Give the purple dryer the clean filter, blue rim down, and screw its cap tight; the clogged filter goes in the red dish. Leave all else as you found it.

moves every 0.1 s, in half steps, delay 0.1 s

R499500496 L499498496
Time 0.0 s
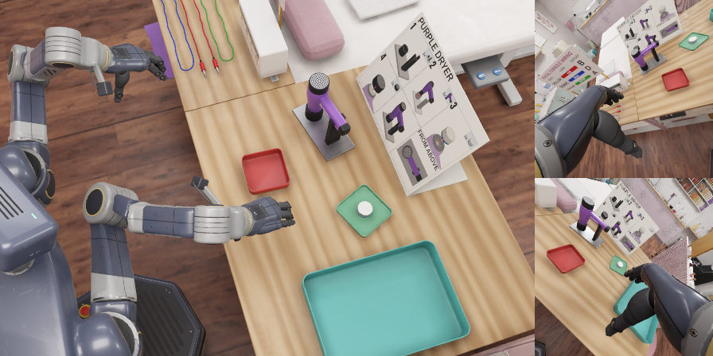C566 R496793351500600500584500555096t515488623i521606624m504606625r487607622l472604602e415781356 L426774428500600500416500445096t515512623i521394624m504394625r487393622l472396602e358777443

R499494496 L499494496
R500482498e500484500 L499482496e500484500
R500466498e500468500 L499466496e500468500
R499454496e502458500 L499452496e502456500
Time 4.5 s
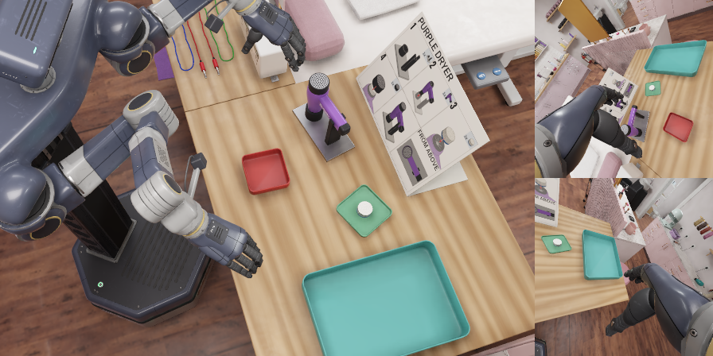C566 R481769330500600500594500465096t515488623i521606624m504606625r487607622l472604602e437757397 L501749432500600500406500535096t515512623i521394624m504394625r487393622l472396602e473753495

hold
hold
hold
hold
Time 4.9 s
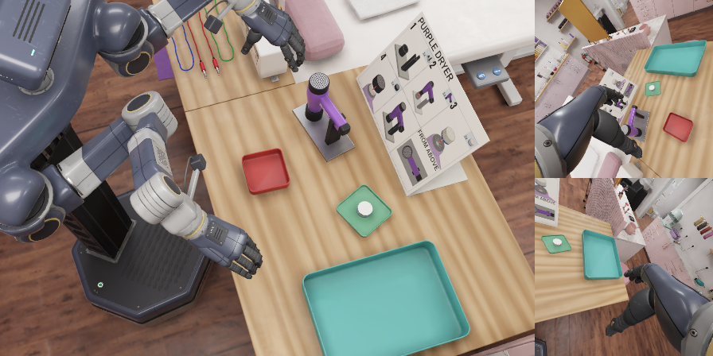C566 R481769330500600500594500465096t515488623i521606624m504606625r487607622l472604602e436757397 L501749431500600500406500534096t515512623i521394624m504394625r487393622l472396602e473753495

hold
L503508503500508500500t500498501i500502501m500502500r500503500l500502501e487510516
L512522514500520500500t500490501i500510501m500511500r500511500l500508504e471520532
L525542527500538500500t500489501i500511501m500512500r500512500l500508504e454538547
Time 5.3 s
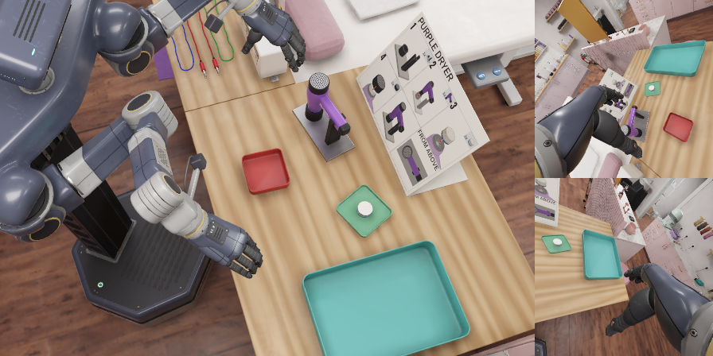C566 R481769330500600500594500466096t515488623i521606624m504606625r487607622l472604602e437757397 L502750432500600500407500537096t515512623i521395624m504394625r487394622l472396603e472754497

L536560536500552500500t500489500i500511500m500512500r500511500e446552549
L544572545500562500500t500492501i500503500m500501500r500505500l501504502e465572525
L549576546500566498500t500497500i500502500m500502500l501504502e484582504
L550578543500568498500t500492500i500503500m500503500r500501500e498572490
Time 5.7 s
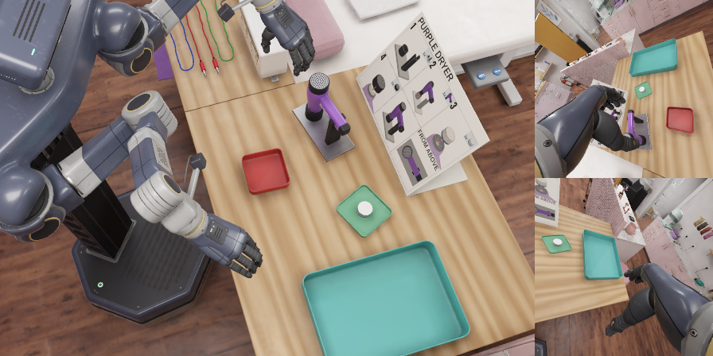C566 R481769330500600500594500466096t515488623i521606624m504606625r487607622l472604602e436757397 L510763440499600500426499568075t515498624i521408626m504407625r488408622l472404607e463765505

L549578546500568498500t500484500i500509501m500506500e508556482
L549578546500568498500t500498500i500501500m500501500e511526485
L549578546500568498500t500507500e517496487
L547576548501570498500m500499500e529478482
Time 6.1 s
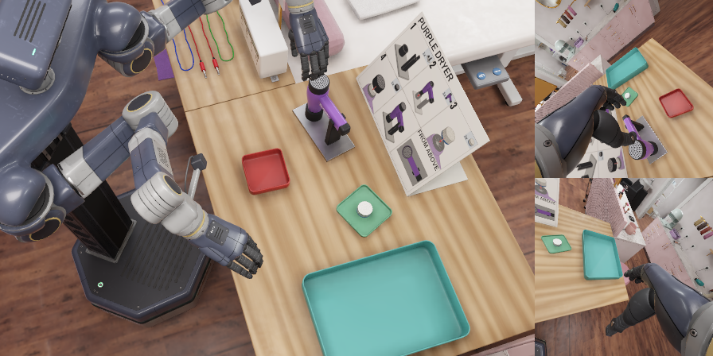C566 R481769330500600500594500465096t515488623i521606624m504606625r487607622l472604602e437757397 L521780450499600499469500595059t515487625i521414626m504411625r488409622l473408608e463776502

L547576546501570498500e542470471
L543574541501568498500e551474456
L535570532501566498500e556478445
L521564519501562498500e550476446
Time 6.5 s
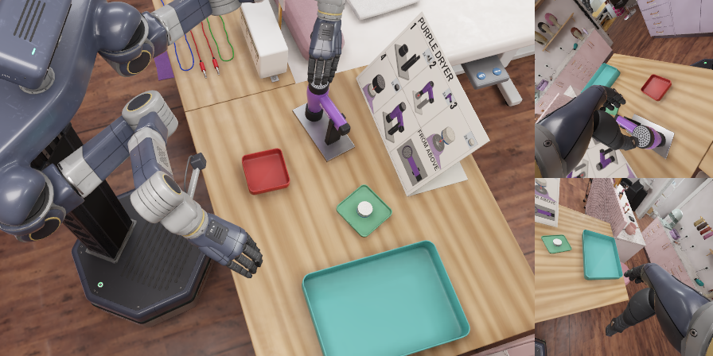C566 R481769330500600500594500466096t515488623i521606624m504606625r487607622l472604602e437757397 L532798460499600500521500598071t515496625i521410626m504410625r488409622l473408608e471772496

L508554508501556498500e537464458
L501538504501544498500e525458469
L499524502500530498500e520468474
L496512499500514500500
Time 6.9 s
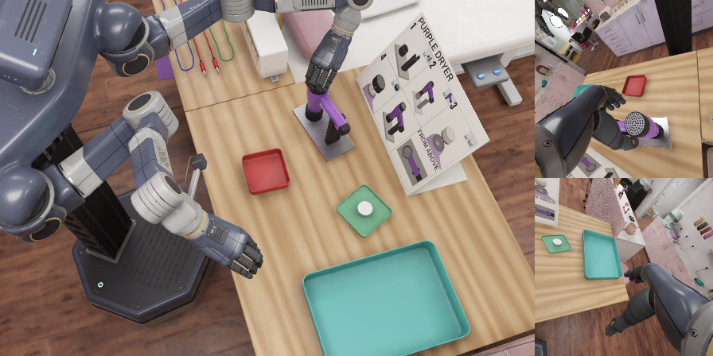C566 R481769330500600500594500465096t515488623i521606624m504606625r487607622l472604602e437757397 L536810463500600500559500581071t515496625i521410626m504410625r488409622l473408608e480765487

hold
hold
hold
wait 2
R495498497 L493496498
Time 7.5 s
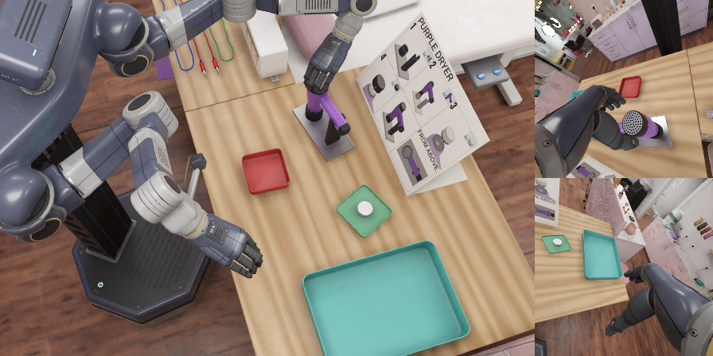C566 R481769330500600500594500466096t515488623i521606624m504606625r487607622l472604602e437757397 L535812463500600500564500577071t515496625i521410626m504410625r488409622l473408608e481763486

R493498498
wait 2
R498500499
Lt500499500i500502500m500502500r500502500l500502501
L498506499500502498500t500498500i500501500m500501500r500503500
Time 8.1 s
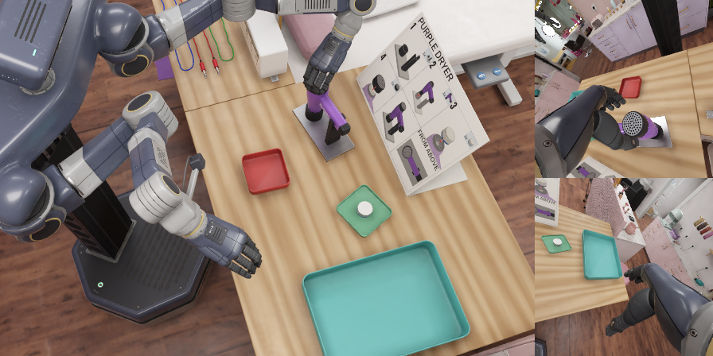C566 R480768330500600500594500466096t515488623i521606624m504606625r487607622l472604602e437757397 L535812463500600500564500577071t515496625i521410626m504410625r488409622l473408608e480763486

L498516499t500500499i500501500m500502500r500502500
L498524499t500497500i500502500r500501500
L500530498t500489500i500507500m500504500
L500528498t500499500i500501500m500501500
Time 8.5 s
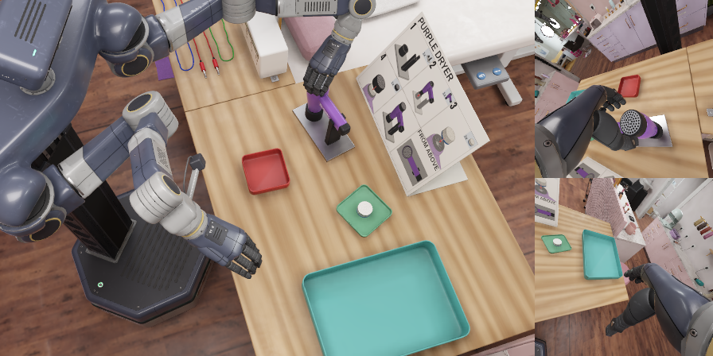C566 R481769330500600500594500466096t515488623i521606624m504606625r487607622l472604602e437757397 L535815463500600500564500576068t515495624i521412626m504412625r488411622l473410609e480765486

L500524500i500498500m500499500
L498514499t500505500
Lm500499500
Lt500501500
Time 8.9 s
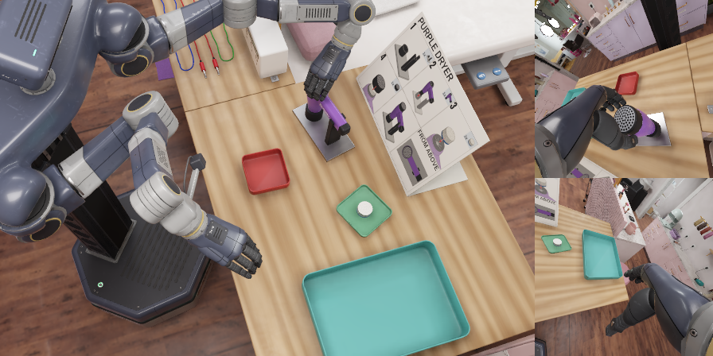C566 R481769330500600500594500466096t515488623i521606624m504606625r487607622l472604602e437757397 L536821463500600500564500576066t515493624i521413626m504412625r488411622l473410609e481767485

hold
Lt500498500i500502500m500503500r500502500l500502500
Lt500490500i500510500m500511500r500511500l500510500
Lt500494500i500502500m500502500r500506500l500505500
Lt500500499i500501500m500501500r500501500l499500500
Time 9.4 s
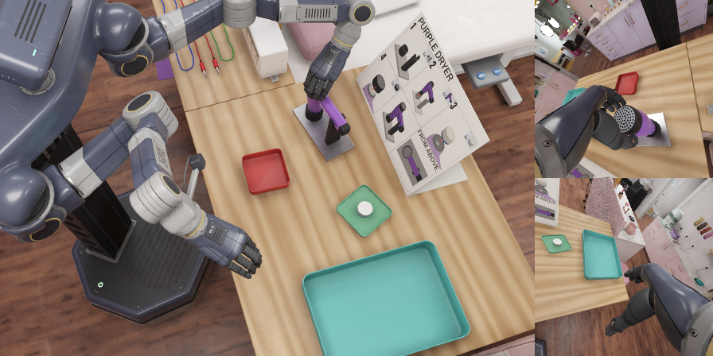C566 R481769330500600500594500466096t515488623i521606624m504606625r487607622l472604602e437757397 L536821463500600500564500576060t515491625i521416626m504416625r488415622l473415609e481768485

Lt500501500i500501500m500501500r500504500l500503500
Lt500488499i500509499m500506499r500504500
Lt501474496i500514498m500508498
Lt502468493i500516497m500509498r500503500l500503500
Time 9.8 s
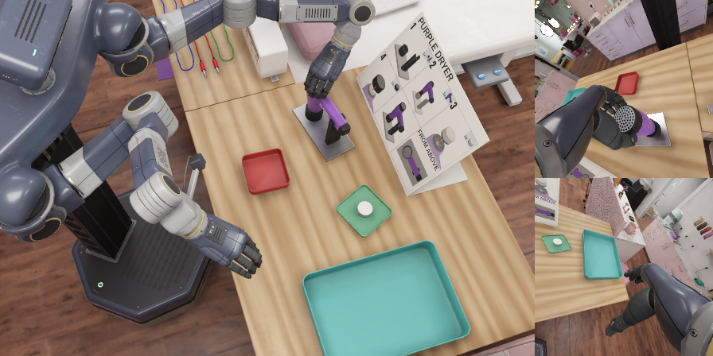C566 R481769330500600500594500466096t515488623i521606624m504606625r487607622l472604602e437757397 L536821463500600500564500576054t515488624i521420625m504420625r488421622l473420609e481768485

L498498499500498500500t502473495i499515498m500507499
L498496499500480500500t502476496i499516498m500509499r500505500l500504500
L495498497500456500500t502479497i499514499
L495498497500430500500t503482498i499512499m500508499e448518563
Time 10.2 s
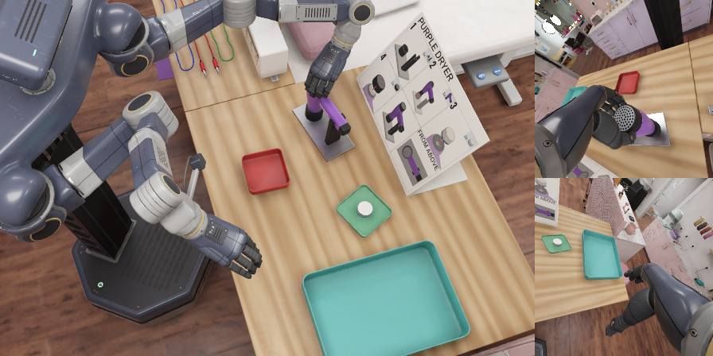C566 R481769330500600500594500466096t515488623i521606624m504606625r487607622l472604602e437757397 L536821464500600500560500580051t513486624i522420625m504420625r488425622l473423609e480768486

L498498499502408500500t505484498i499510499m500506499
L500498498500396498500t506486499i499508499e416528577
L498498500500394498500t505487499m500505499
L496498499500394500500t502488498e412508559
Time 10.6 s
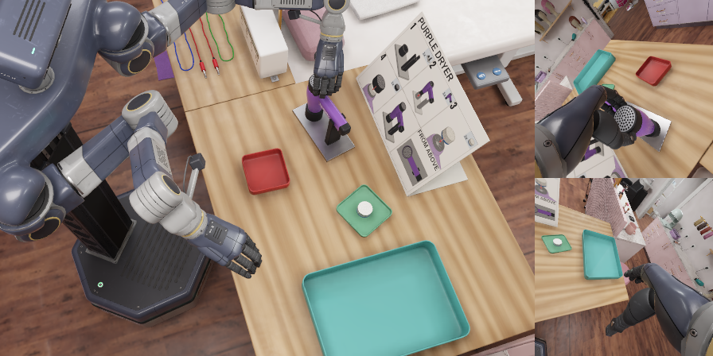C566 R480769330500600500594500466096t515488623i521606624m504606625r487607622l472604602e437757397 L536821463500600501500499600051t515487625i521420626m504421625r488427622l473425609e465773502

L496498499500396500500t500488498i499508499
L496498499500406498500
L496498499500416498500e459470525
L498498499500422500500e477464516
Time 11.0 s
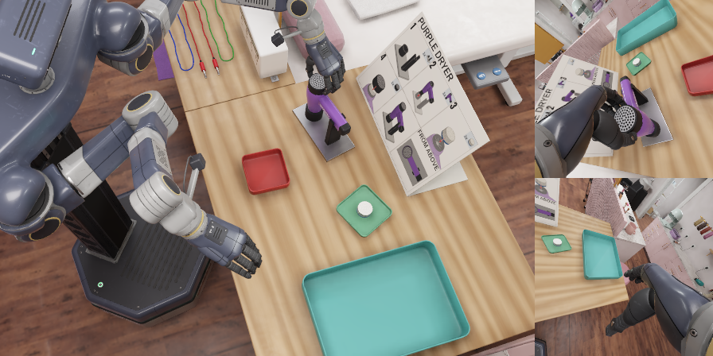C566 R481769330500600500594500466096t515488623i521606624m504606625r487607622l472604602e437757397 L536821463499600501437499577051t516487624i521420625m504421625r488427622l473425609e448773512

L498498499500422500500t501486499e495476505
L498498499500422500500
L498498499500420502500
L498498499500416502500
